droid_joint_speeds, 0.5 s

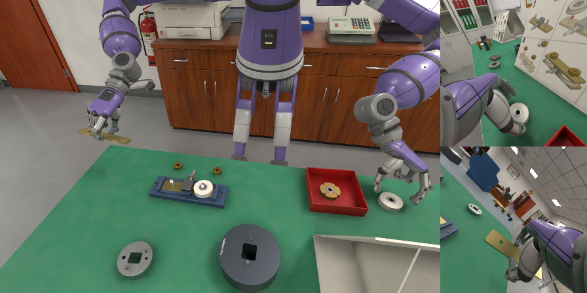R joints 43 85 -57 114 -10 -35 88, 477 -414 132, 38 -20 -91, 93 4 37, 17, tips 16 25 106, 17 68 109, 6 45 63, -10 43 56. L joints 60 64 -77 109 15 -80 148, 451 366 38, 36 -8 -93, -20 -98 0, 65, tips 15 -7 124, 24 -87 125, 6 -88 126, -10 -40 66. Torso joints 468. Base. Camera 912 40 534, -74 -20 -65, -22 97 -5

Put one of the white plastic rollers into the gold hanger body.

[0.00, 0.00, 0.00, 0.00, 0.01, 0.00, -0.01, 0.98, 0.000, 0.000, 0.000, 0.000, 0.000, 0.000, 0.000, 0.000, 0.000, 0.000, 0.000, 0.000, -0.05, -0.08, -0.01, -0.13, -0.06, 0.07, 0.02, 0.31, 0.000, 0.000, 0.000, 0.000, 0.000, 0.000, 0.002, 0.000, -0.001, 0.000, 0.000, 0.000, 0.000, 0.000, 0.000, 0.000]
